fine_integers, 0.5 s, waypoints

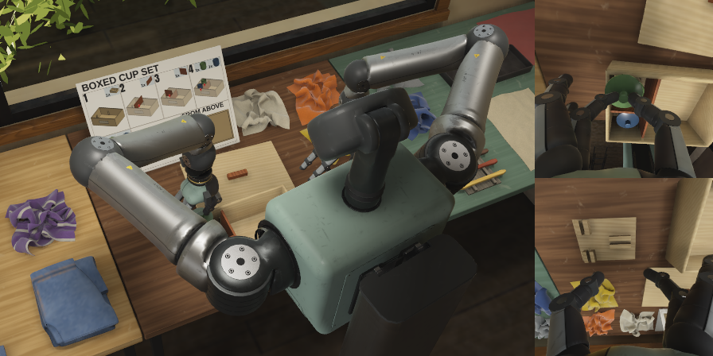R 401 -297 176, 0 1 -100, 12 99 1, 57, tips 0 -38 145, 23 103 129, 0 37 147, -23 102 129. L 476 87 140, 1 0 -100, -12 -99 0, 10, tips 0 15 145, 23 -78 145, 0 -14 146, -23 -78 145. Base. Camera -416 563 1554, 50 -38 -78, -55 -84 5
40143,-29702,17573,1824,31319,100,5728,0,-3829,14475,2303,10294,12876,0,3669,14683,-2303,10227,12912,47628,8737,14033,31340,-1866,197,1039,0,1450,14502,2303,-7778,14471,0,-1358,14640,-2303,-7809,14479,0,0,0

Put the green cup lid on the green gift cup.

40111,-29740,17574,1859,31309,42,5652,0,-3791,14472,2303,10355,12822,0,3660,14682,-2303,10218,12924,44925,7410,13133,31310,-1835,143,0,0,442,14164,2303,-7741,14487,0,-63,14162,-2303,-7771,14495,0,1,0
